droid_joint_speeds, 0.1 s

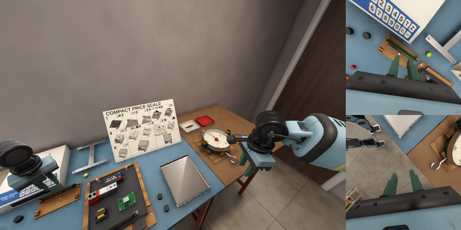R joints 94 59 -84 120 -92 92 150, 388 -265 185, 0 1 -100, 100 1 0, 33. L joints 75 88 -81 107 83 -73 74, 348 517 95, 4 2 -100, 81 -59 2, 22. Torso joints 506. Base. Camera 117 3 602, 84 3 -55, 3 -100 0

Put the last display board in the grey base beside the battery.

[0.00, 0.00, 0.00, 0.00, 0.00, 0.00, 0.00, 0.70, -0.10, 0.00, 0.01, 0.02, -0.09, 0.11, 1.22, 0.80, 0.000, 0.000, 0.000, 0.00]
